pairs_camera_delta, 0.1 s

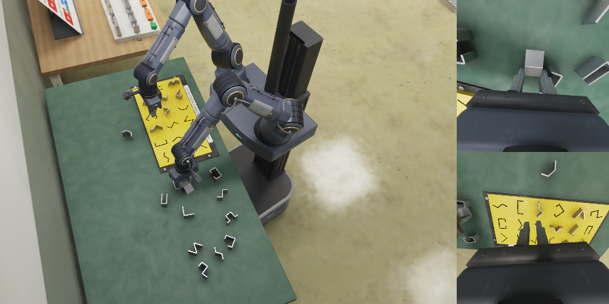R -312 -163 1611, -6 54 84, -53 -73 43, 13. L -182 126 1629, -6 55 84, -80 48 -37, 33. Base. Camera 1457, 6 -54 -84

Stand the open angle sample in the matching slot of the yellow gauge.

L: position x=+0 y=-1 z=-2 grip=-33 | base forward=+0 left=+0 turn_left=+0.0
